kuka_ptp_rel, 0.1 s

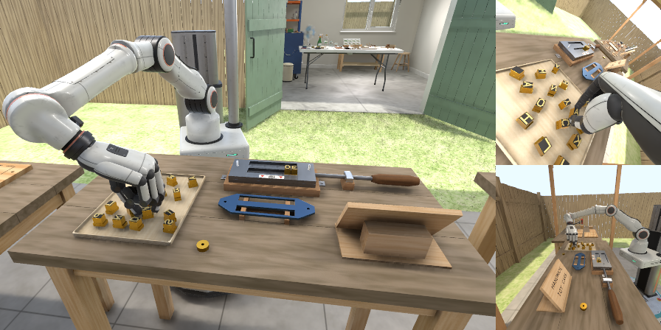R joints 28 48 56 -5 118 -160, 659 -178 885, 0 5 -100, 1 100 5, 5, tips 22 49 177, 22 90 178, 9 62 106, -14 57 94, -31 56 85. Torso joints 402. Base. Camera 1246 -39 1294, -86 17 -47, 20 98 -1

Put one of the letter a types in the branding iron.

GRIP(0.0)
SET_thumb({thumb_x 0.5, thumb_y 4.3, thumb_z -1.4})
SET_index({index_x 0.9, index_y -4.7, index_z -1.5})
SET_middle({middle_x 0.0, middle_y -0.5, middle_z -2.0})
SET_ring({ring_x 0.0, ring_y 0.0, ring_z -1.6})
SET_little({little_x 0.1, little_y 0.5, little_z -1.5})
